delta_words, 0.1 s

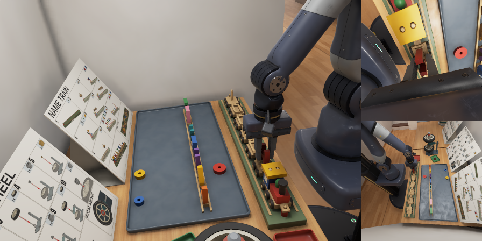R 173 519 634, -1 100 0, -100 -1 -7, 23. Base. Camera 601, -5 52 85, 99 10 0

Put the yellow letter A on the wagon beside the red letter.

R up 5 B500500500
